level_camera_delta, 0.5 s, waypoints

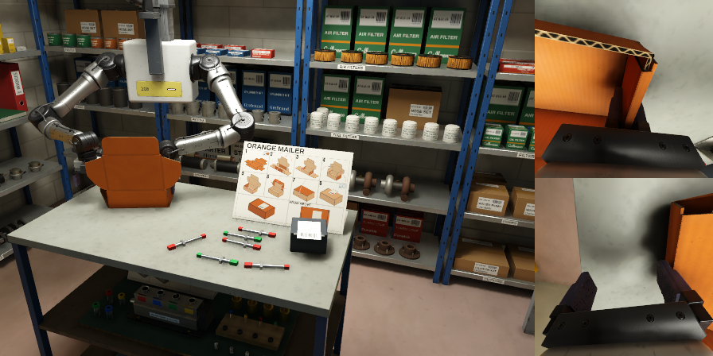R -705 680 1532, -3 100 0, 100 3 7, 94. L -390 719 1556, 0 100 0, 100 0 7, 9. Base. Camera 759, 1 39 92, 100 -2 0

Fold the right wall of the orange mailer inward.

R514495502500500500501 L498501500500500500491
